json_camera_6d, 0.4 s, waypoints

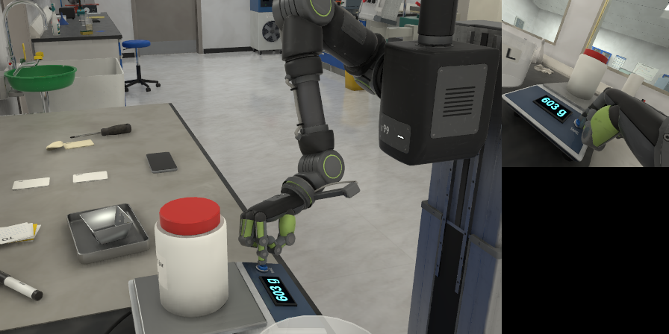R 19 153 878, -17 97 -17, -82 -24 -52, 0, tips 23 46 76, 21 53 110, 6 50 71, -12 46 64, -27 44 58. Camera 533, -1 -94 -35
{"arm": {"position": [0.019, 0.153, 0.878], "rotation": [0.541, -0.057, -0.839, -0.824, -0.235, -0.516], "gripper": 0.000, "thumb": [0.023, 0.046, 0.076], "index": [0.021, 0.053, 0.110], "middle": [0.006, 0.050, 0.071], "ring": [-0.012, 0.046, 0.064], "little": [-0.027, 0.044, 0.058]}}

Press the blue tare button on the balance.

{"arm": {"position": [0.025, 0.137, 0.872], "rotation": [0.534, -0.054, -0.844, -0.828, -0.235, -0.509], "gripper": 0.000, "thumb": [0.023, 0.047, 0.076], "index": [0.020, 0.054, 0.110], "middle": [0.006, 0.050, 0.070], "ring": [-0.012, 0.046, 0.064], "little": [-0.027, 0.044, 0.058]}}
